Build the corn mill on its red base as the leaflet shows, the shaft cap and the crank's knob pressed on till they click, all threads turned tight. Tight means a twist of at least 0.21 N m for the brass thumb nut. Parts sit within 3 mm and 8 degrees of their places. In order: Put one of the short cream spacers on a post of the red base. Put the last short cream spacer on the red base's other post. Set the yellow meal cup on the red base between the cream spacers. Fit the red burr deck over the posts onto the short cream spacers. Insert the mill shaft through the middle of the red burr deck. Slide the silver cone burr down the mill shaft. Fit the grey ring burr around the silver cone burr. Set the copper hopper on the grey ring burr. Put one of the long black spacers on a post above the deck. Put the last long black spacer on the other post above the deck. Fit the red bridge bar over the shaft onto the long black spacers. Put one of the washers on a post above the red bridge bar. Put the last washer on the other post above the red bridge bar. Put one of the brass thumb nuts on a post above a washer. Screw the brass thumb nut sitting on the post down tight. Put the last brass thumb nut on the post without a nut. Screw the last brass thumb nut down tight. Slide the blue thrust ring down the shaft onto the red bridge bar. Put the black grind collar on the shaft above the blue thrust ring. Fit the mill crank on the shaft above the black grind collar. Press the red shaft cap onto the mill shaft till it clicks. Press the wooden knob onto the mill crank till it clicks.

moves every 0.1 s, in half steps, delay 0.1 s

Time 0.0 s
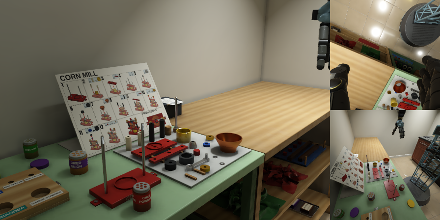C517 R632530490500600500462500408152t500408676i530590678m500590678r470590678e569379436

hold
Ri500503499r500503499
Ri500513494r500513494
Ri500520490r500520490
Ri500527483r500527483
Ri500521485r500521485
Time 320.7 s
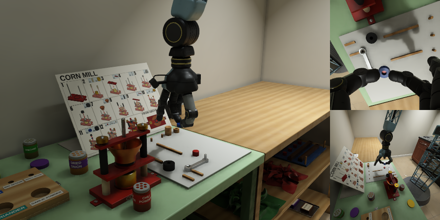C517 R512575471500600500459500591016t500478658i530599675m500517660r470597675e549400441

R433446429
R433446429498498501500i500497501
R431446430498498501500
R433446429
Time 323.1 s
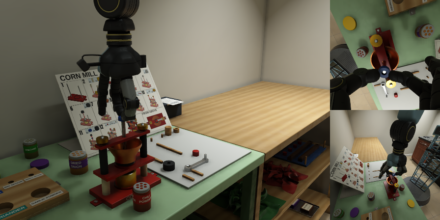C517 R475558432500600500456500590016t500478658i530595676m500517660r470595676e529389411

hold
R500522500
R500544500
R500558500
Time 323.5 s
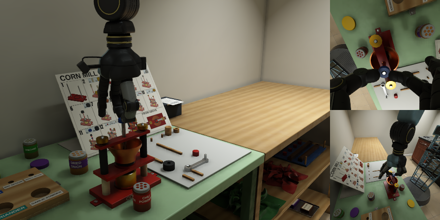C517 R475560432500600500456500590016t500478658i530595676m500517660r470595676e529389412

R500550500
R502530499
hold
hold
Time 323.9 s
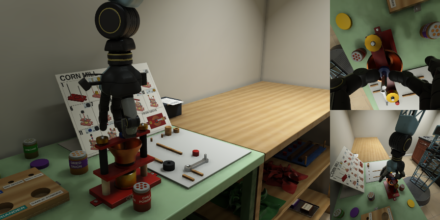C517 R475569432500600500456500590016t500478658i530595676m500517660r470595676e524397413

hold
Rt500506497i500499500m500491496
Rt500502499i500499500m500497499
Rt500499500i500501500m500501500
Ri500501500
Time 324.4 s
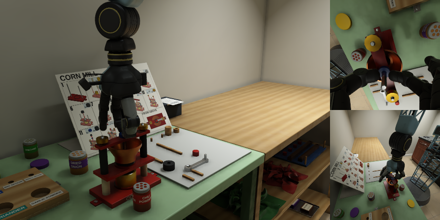C517 R475569432500600500456500590016t500478658i530594676m500517660r470595676e524397413

Rt500498500m500501500
Rt500497500i500509495m500504500r500510495
Rt500494500i500517491m500507500r500517491
Rt500492500i500517490m500510500r500517490
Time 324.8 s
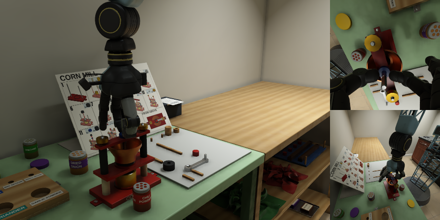C517 R475569432500600500456500590019t500476658i530597675m500519660r470597675e524397413

Ri500516489m500508500r500516489
Ri500512491r500513490
Rt500499500i500510492r500510493
Rr500506495
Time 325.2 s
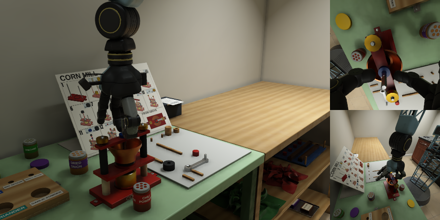C517 R475569432500600500456500590036t500469658i530619662m500528660r470618662e524397413

Ri500502498
Ri500502498
Rr500501499
Ri500503497
R500496500
R500488500
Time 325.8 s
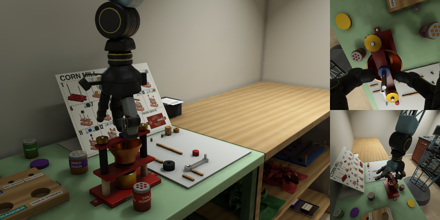C517 R475569432500600500456500590037t500469658i530622659m500529660r470624657e524397413

R500478500
R500474500i500504496
R502476499
R502486499
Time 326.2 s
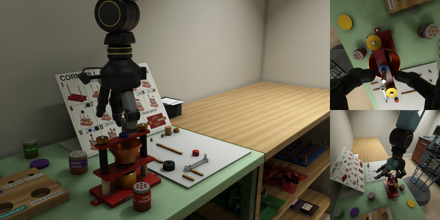C517 R475564432500600500456500590037t500469658i530622659m500529660r470624657e526394412

hold
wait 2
Rt500498502m500503502
Rt500487512m500515512
Rt500465520m500538519
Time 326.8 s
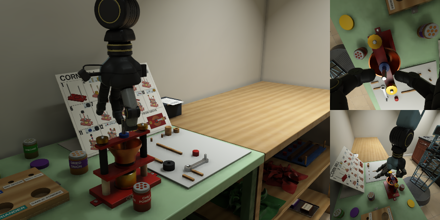C517 R475563432500600500456500590038t500469658i530622659m500529661r470624657e527393412

Rt500447515m500546515
Rt500454506m500539505
Rm500525499
Rt500487497m500513498
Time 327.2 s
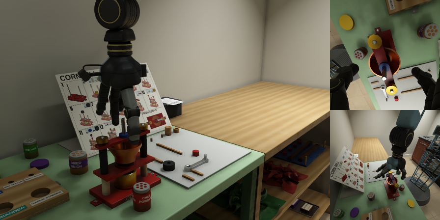C517 R475563432500600500456500590134t500420679i530622659m500578680r470624657e527393412

hold
hold
R507488506500494500500t500502500i500503498m500496500
R516476513500488500500t500506500m500493500
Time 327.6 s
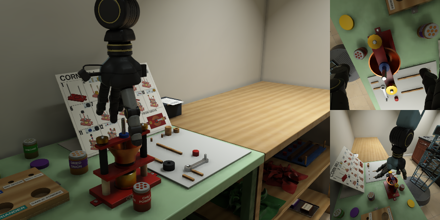C517 R475563432500600500456500590152t500408676i530622659m500590678r470624657e527393412

R532472529500476500500t500509500m500491500
R547478540500466500500t500510500m500490500
R557486549500458500500t500510500m500490500
R561492554500454500500t500508499m500490499e561490561
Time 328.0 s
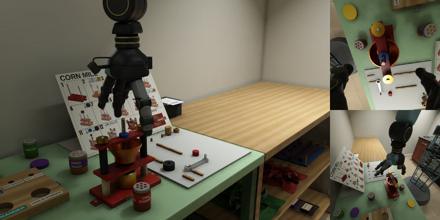C517 R480559437500600500443500582139t500417676i530624657m500579679r470624657e533389416

R563502555500452500500t500507499m500490499
R563516555500454500500t500506500m500490500
R560532552500456500500t500507500m500489500
R553548546499460498500t500508500m500489500
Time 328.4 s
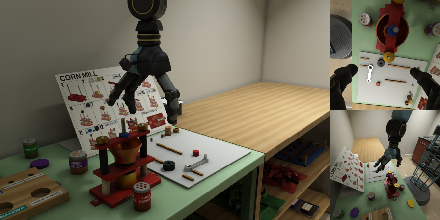C517 R493559448500600500420499560117t500426676i530625657m500566678r470624657e544388428

R544562537499468498500t500509500m500489500
R531576527500478500500t500509500m500489500
R516584513t500509500m500489500
R506586504500496500500t500509500m500488500
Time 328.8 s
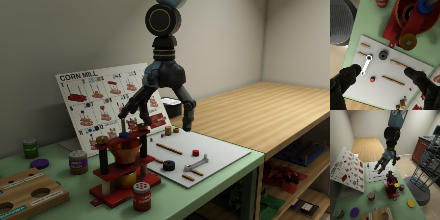C517 R502571455500600500408500539094t500435676i530625657m500553678r470624657e547397438

R500578500t500509500m500488500
R500568500t500509500m500489500
R500554500t500509500m500495500
R499540498t500509500m500496500
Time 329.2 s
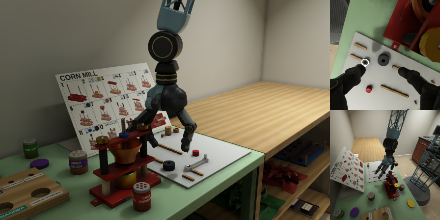C517 R503587456500600499407501537070t500445676i530625657m500539678r470624657e541409442

R500522500t500510500
Rt500511500
Rt500503499m500494499
Rt500514497i500495504m500477494r500496504
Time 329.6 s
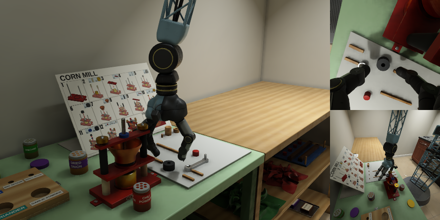C517 R503592456500600499407500538056t500456676i530625657m500535678r470624657e539414442

Rt500503500i500501500m500501500r500501500
R500510500t500502500i500501499m500503501
R499528498t500500501m500512503
R499540498
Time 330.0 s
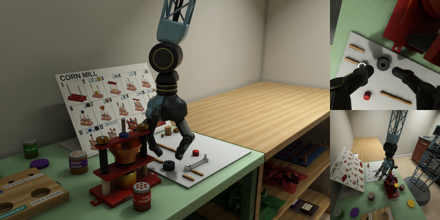C517 R503593456500600500407500537043t500463675i530624658m500529677r470624657e538414442

R497542499
R501528502
R502514499
R501502502
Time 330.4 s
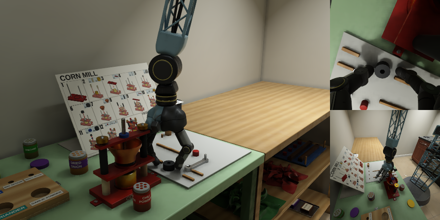C517 R502600455500600499407501537047t500463676i530624657m500534678r470623658e536421443

hold
Rm500501500
Rt500502500m500498500
Rt500505500m500495500
hold
Rt500505500m500495500
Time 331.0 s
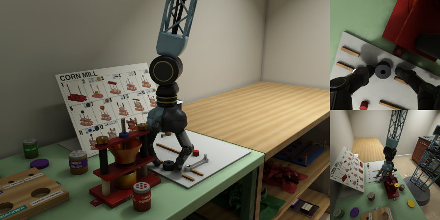C517 R502600456500600500407500537042t500466676i530624657m500531678r470623658e536421443

Rt500505500m500495500
Rt500505500m500495500
Rt500505500m500495500
Rt500502499m500496499r500501499
Rt500507498i500496504m500488496r500498501
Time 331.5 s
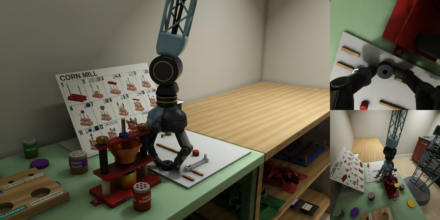C517 R502600456500600500407500537033t500471676i530624657m500527678r470623658e536421443

Rt500512496i500493506m500480493r500494505
R500498500t500514495i500493506m500479492r500492506
R500482500t500515495i500492506m500479492r500493505
R499462498i500492506r500496503
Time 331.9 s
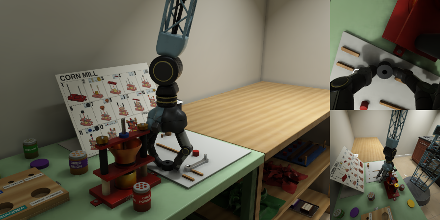C517 R503600456500600500407500537030t500471675i530619662m500525677r470614666e536421443

R497436499i500492506r500499501
R496420495t500510497i500492505m500485495e531432491
R489402493t500508498i500492505m500487496r500499500e537422484
R484396485t500510497i500492505m500485495r500499500e537418478
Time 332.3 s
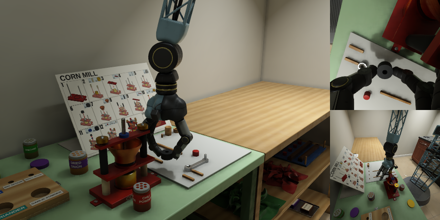C517 R502589455500600500407500537030t500472675i530609669m500525677r470608670e539412441

R477394479t500511497i500492505m500483495r500499500e533420473
R471396473500502500500t500513496i500494503m500481493r500495503e529424470
R465402470t500514495i500497501m500478492r500494504e523432466
R460406466i500499500r500494503
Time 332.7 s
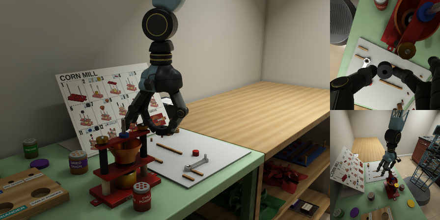C517 R498569451500600500407500538030t500472675i530600675m500525678r470606671e545395435

R452412456t500514496i500497501r500498501
R446416452499502498500i500496501r500499500
R440424448r500498501
R440434448499504498500
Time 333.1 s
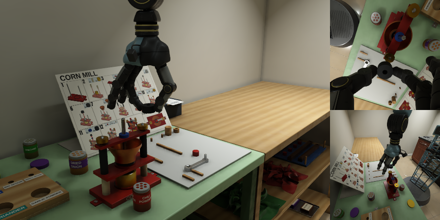C517 R489551444500600500408499539030t500472675i530596676m500525678r470600674e548383426

R443452449t500512497i500499501m500482494r500497501
R450470457498502501500t500507498m500488496
R465500470t500506499m500490498r500498501
R481522484r500497501
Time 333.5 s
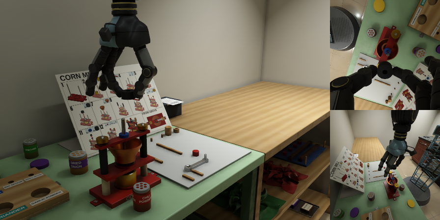C517 R477540434500600500409500540031t500472676i530594676m500525678r470597675e545378418

R492524495t500507498m500489497
Rt500506498m500490497
Ri500501500
hold
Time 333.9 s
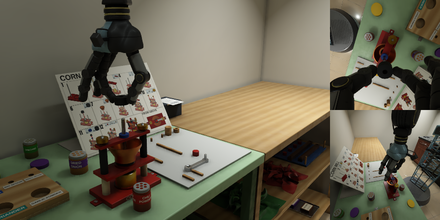C517 R474543432500600500409500541031t500472676i530594677m500526678r470594677e542381418

hold
R502514499
R502526499501500502500
R502536499e485520506
